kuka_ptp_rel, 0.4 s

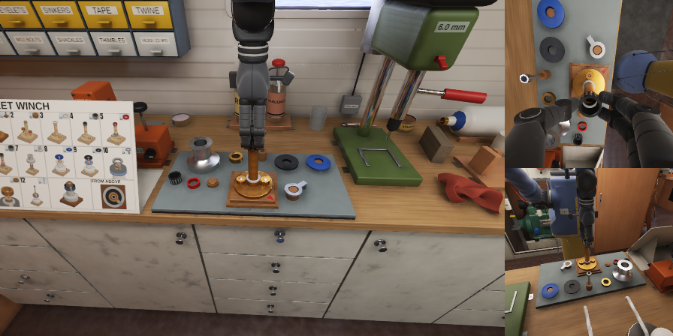R joints 134 13 -110 110 -67 38 1, 621 78 203, -2 0 -100, -99 -10 2, 30, tips 0 -27 176, 15 26 178, -15 25 178. Torso joints 549. Camera 139 10 498, 77 11 -63, 14 -99 0

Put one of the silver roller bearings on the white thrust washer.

PTP_REL {A1 -0.52, A2 0.04, A3 -0.09, A4 0.32, A5 0.19, A6 -0.66, A7 0.26}
GRIP(15.1)
